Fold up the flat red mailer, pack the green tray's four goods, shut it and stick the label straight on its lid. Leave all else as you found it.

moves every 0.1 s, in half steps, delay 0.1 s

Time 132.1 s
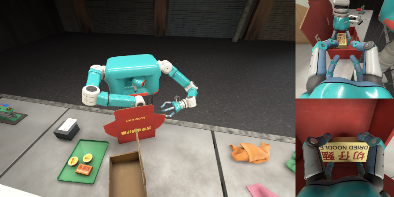C538 R483693410502600495585496448081t500451623i547500623m500546623r455500623e415614403 L525668425405522478469432566043t500528623i529500623m500471623r471500623e596671505

R501548493m502484498e508528502
R501534497m502484498e508522502
R500524500m502484498
R501512502m502484498
Rm502484498
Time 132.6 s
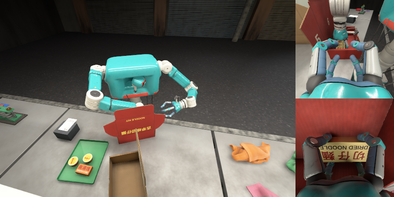C538 R484705408502600495585496448081t500451623i547500623m500546623r455500623e417622404 L526668425405522478469432566043t500528623i529500623m500471623r471500623e596671505

Rm502484498
Rm503484498
Rm503484498
Rm503484498
R498494501m503484498
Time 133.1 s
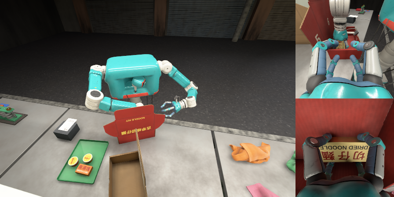C538 R484705408502600495585496448081t500451623i547500623m500546623r455500623e417622404 L525667425405522478469432567043t500528623i529500623m500471623r471500623e596671505

R498492501m503484498
R501488502m503484498
R499464503m503484498
R498438505m503484498
R496412518m503484498
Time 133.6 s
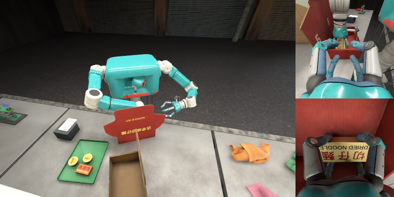C538 R484699408502600494585496448081t500451623i547500623m500546623r455500623e417620403 L526668425405522478469432566043t500528623i529500623m500471623r471500623e596671505

R486398530m503484498
R459404526500504500500m503484498e456432498
R431426514503510501500i483500498m503484498
R404458499503514501500m503484498
R388484485503514501500m503484498
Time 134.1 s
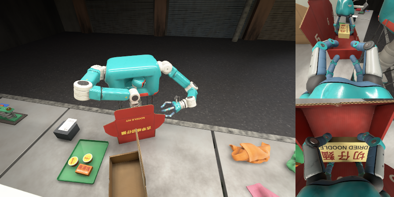C538 R473677413502600495583496444081t500451623i547500623m500546623r455500623e407605403 L526668425405522478469432567043t500528623i529500623m500471623r471500623e596671505

R381498481503516501500m503484498
R381500480503516501500m503484498r514500498e380490521
R381498481503516501500m503484498e384486532
R382498479503516501500m503484498
R383500476503518501500m503484498
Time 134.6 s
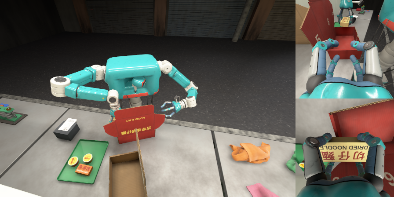C538 R440677408501600497573497432081t500451623i547500623m500546623r455500623e374601407 L526667425405522478469432567043t500528623i529500623m500471623r471500623e596671505

R387498470503518501500m503484498
R393498452503516501500m503484498
R407498431501514502500m503484498
R434498410500512500500m503484498e478500518
R462498394500508500500m503484498e511506490
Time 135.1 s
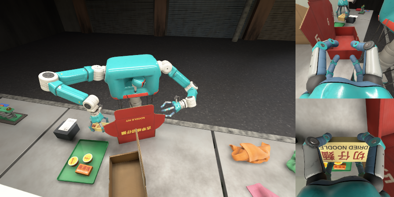C538 R412677395500600499562499422081t500451623i547500623m500546623r455500623e349601422 L525667425405522478469432567043t500528623i529500623m500471623r471500623e596671505

R486498383500504500500m503484498e535514468
R498502381500504500500m503484498e548520459
R488516388m503484498e547526461
R471530402498502501500m503484498
R458536429m503484498
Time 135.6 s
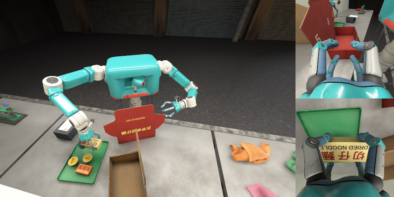C538 R407680364501600501559500419081t500451623i547500623m500546623r455500623e357605415 L526668425405522477469432566043t500528623i529500623m500471623r471500623e596671506

R457534457m503484498
R474520480m503484498
R490504494m503484498
Rm503484498
Rm503484498
R500492504m504484498
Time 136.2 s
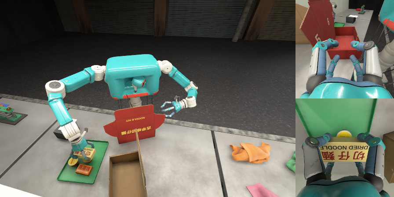C538 R399687356501600500559500419081t500451623i547500623m500546623r455500623e360611412 L526667425405522478469432567043t500528623i529500623m500471623r471500623e596671506

R503464514m504484498
R506438533m504484498
R511446571498496501500i482500498m504484498
R514472608500494500500m504484498e452464541
R518490624500494500500m504484498r513500498e456468541
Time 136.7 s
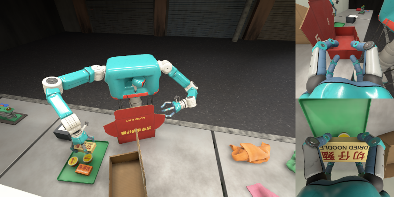C538 R401678363500600499560499420081t500451623i547500623m500546623r455500623e355606416 L526667425405522478469432567043t500528623i529500623m500471623r471500623e596671505

R527496624500494500500i483500498m504484498
R541498616500492500500m504484498
R559500607500490500500m504484498
R582500590500488500500m504484498
R600498569500486500500m504484498
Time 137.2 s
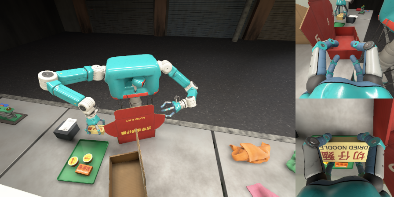C538 R411677395500600498565498424081t500452623i547500623m500546623r455500623e348601423 L525667425405522478469432567043t500528623i529500623m500471623r471500623e596671505

R612498549500486500500m504484498e585504439
R617500533499486498500m504484498e606506439
R621500524499484498500m504484498e616510445
R621500520497484499500m504484498e622510456
R621498520497486499500m504484498e621508468
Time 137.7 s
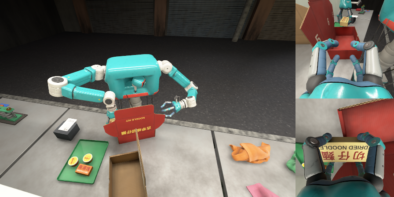C538 R442678407501600497575497434081t500452623i547500623m500546623r455500623e373603407 L526667425405522477469432567043t500528623i529500623m500471623r471500623e596671506

R621498520497486499500m504484498e625510479
R619498519497486499500m504484498
R609500517497486499500m504484498
R587498515499488498500m504484498
R560498511500492500500m504484498
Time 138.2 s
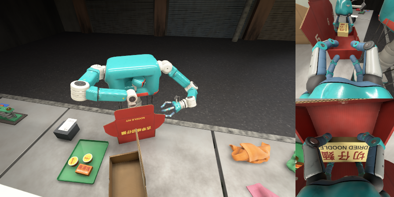C538 R474679411501600495583496445081t500452623i547500623m500546623r455500623e405605402 L526667425405522478469432567043t500528623i529500623m500471623r471500623e596671505

R531498506m504484497
Rm504484497
R500496500499500498500m504484498
Ri484500498m504485498
R500502500m504485498
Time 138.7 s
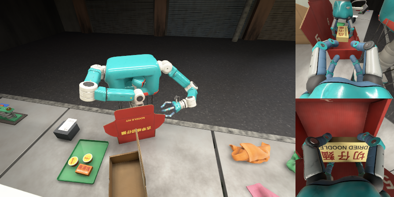C538 R483679412501600495585496448081t500452623i547500623m500546623r455500623e413607403 L525667425405522478469432566043t500528623i529500623m500471623r471500623e596671505

R502528495i483500498m504485498
R503560489m504485498
R503578485m504485498e511546499
R502580483m504485498e512546501
R502566487m504485498e510540502
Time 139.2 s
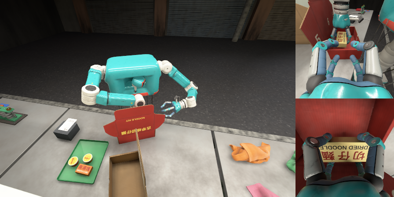C538 R483690410502600495585496448081t500452623i547500623m500546623r455500623e415614403 L525668425405522478469432566043t500528623i529500623m500471623r471500623e596671505

R502550495m504485498
R502536499m504485498
R498524501m504485498
R498512501m504485498
Rm504485498
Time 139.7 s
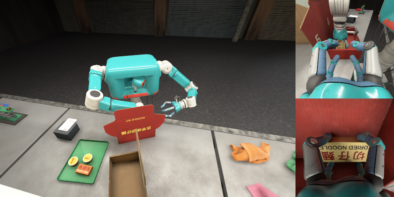C538 R484704408501600495585496448081t500452623i547500623m500546623r455500623e417622403 L526667425405522478469432567043t500528623i529500623m500471623r471500623e596671505

Rm504485498
Rm504485498
Rt500507500i487500499m503488499r510500499
Rt500502500i496500500m501496500r503500500
R501494502t500499500i501500500m500501500r499500500
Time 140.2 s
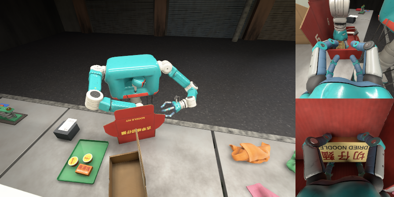C538 R484705408502600495585496448081t500451623i547500623m500546623r455500623e417623403 L525667425405522478469432567043t500528623i529500623m500471623r471500623e596671505

R501492502t500498500i502500500m500502500r498500500
R501486502t500497500i503500500m500503500r497500500
R499464503t500496500i504500500m500504500r496500500
R497438506t500495500i505500500m500506500r493500500
R493412517t500498500i503500500
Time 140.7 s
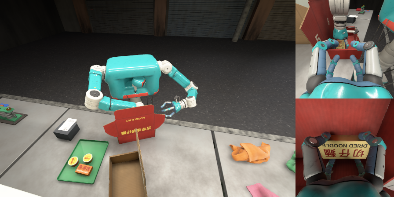C538 R484701408502600495585496448089t500448623i551500623m500550623r451500623e417621403 L526668425405522478469432566043t500528623i529500623m500471623r471500623e596671505

R485398528m500503500r497500500e481432499 Le500498500
R461406525500502500500t500501500
R431426514501508502500
R404460499503514501500
R388486485503516501500
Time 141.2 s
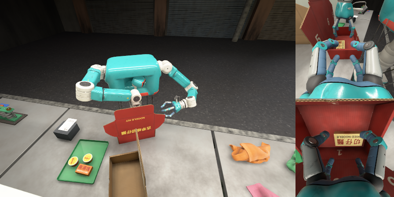C538 R475678413502600494584496446095t500446623i554500623m500554623r446500623e406605403 L526667425405522478469432567043t500528623i529500623m500471623r471500623e596671505

R381498481504516500500
R382498479503516501500e382488522
R382498479503516501500e384490532
R382498479503516501500e385492543
R383500476503516501500e389492552
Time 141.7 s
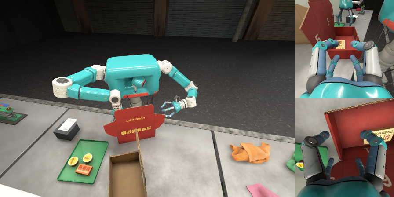C538 R444677408501600497574497433095t500446623i554500623m500554623r446500623e374602407 L526667425405522478469432567043t500528623i529500623m500471623r471500623e596670505

R387498470503516501500e398494559
R393498452502516499500e415496558
R406498434501516502500
R434498410501512502500
R463500391501508502500
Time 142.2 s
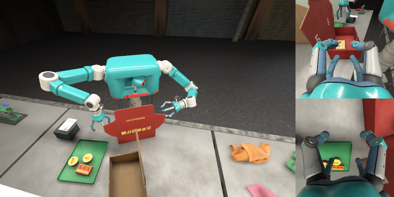C538 R414677397501600499563499423095t500446623i554500623m500554623r446500623e349601422 L525667425405522478469432567043t500528623i529500623m500471623r471500623e596670505

R485500381500506500500
R496504382
R489514390498502501500e549524460
R473528401e540526470
R460538428e524530481
